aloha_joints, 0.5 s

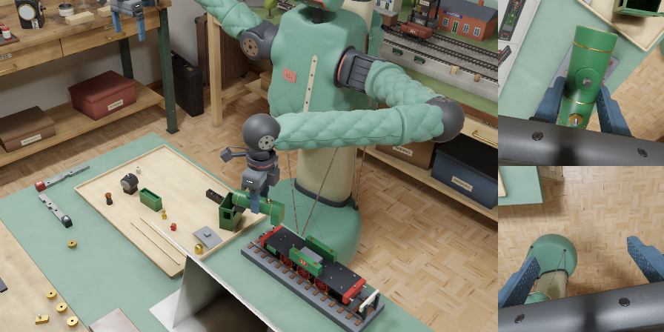R joints -5 118 29 115 -55 96 -145, 558 -449 330, 0 0 -100, 0 -100 0, 110. L joints 112 47 -101 85 -76 96 -42, 867 340 188, 0 0 -100, -98 -19 0, 39. Torso joints 467. Base. Camera 1678 925 1047, -64 -49 -60, -61 79 1
[1.946, 0.818, -1.754, 1.478, -1.330, 1.677, -0.728, 0.36, -0.091, 2.067, 0.502, 2.001, -0.959, 1.677, -2.526, 1.00, 0.467, 0.000, 0.000, 0.000]

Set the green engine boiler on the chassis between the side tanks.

[1.937, 0.959, -1.760, 1.436, -1.386, 1.700, -1.181, 0.27, -0.092, 2.067, 0.501, 2.000, -0.959, 1.677, -2.526, 1.00, 0.467, 0.000, 0.000, 0.000]
